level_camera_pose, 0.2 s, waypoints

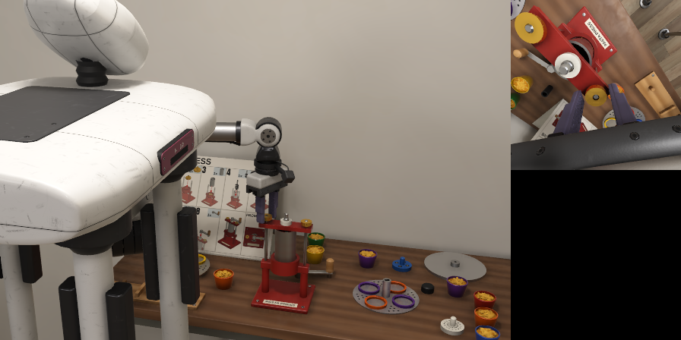R 35 640 1483, -1 100 0, -66 0 -75, 37. Base. Camera 874, 0 33 94, 100 -1 0
R509660621499600500434500425037 B500500500

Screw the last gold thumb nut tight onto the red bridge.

R509660621500600500524500403037 B501499500
